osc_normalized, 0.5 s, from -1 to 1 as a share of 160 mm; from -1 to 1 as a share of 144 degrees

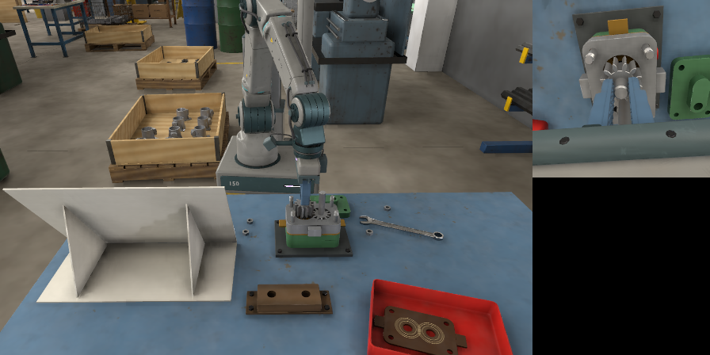R 471 172 131, 0 -1 -100, -99 -11 0, 15. Base. Camera 1234 164 635, -86 -10 -51, -11 99 -1

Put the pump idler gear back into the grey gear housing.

[0.003, 0.003, -0.074, -0.002, -0.002, 0.000, 1.00, 0.000, 0.000, 0.000]
